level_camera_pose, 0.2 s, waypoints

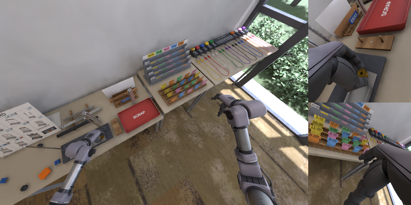R 399 599 277, 0 100 0, 0 0 100, 96, tips 15 -12 123, 26 105 124, 5 106 125, -16 106 122, -40 102 103. L -410 837 122, 0 100 0, -20 0 -98, 22, tips 16 -28 125, 22 -65 125, 5 -64 125, -12 -43 55, -28 -39 51. Base. Head 0 63. Camera 885, 0 89 45, 100 0 0
R600650319500600500500500600096t500500500i500500500m500500500r500500500l500500500 L398709280500600500480500402022t500500500i500500500m500500500r500500500l500500500 B500500500 E500500

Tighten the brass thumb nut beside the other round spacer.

L398709281500600500525500403022t500500499i500501500m500498500l500500499 E498501
